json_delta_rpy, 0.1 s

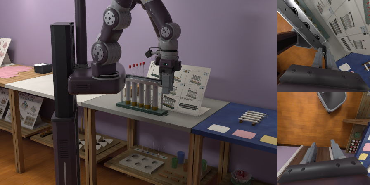R 300 -389 315, 0 0 -100, 42 91 0, 47. L 382 230 223, -1 0 -100, 100 2 -1, 15. Base. Camera 66 -1661 649, 9 96 -26, 100 -9 1

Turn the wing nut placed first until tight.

{"left": {"position": {"x": 0.0, "y": -0.1, "z": 0.0}, "rotation": {"roll": 0.3, "pitch": 0.0, "yaw": -0.2}, "grip": 0.42}}
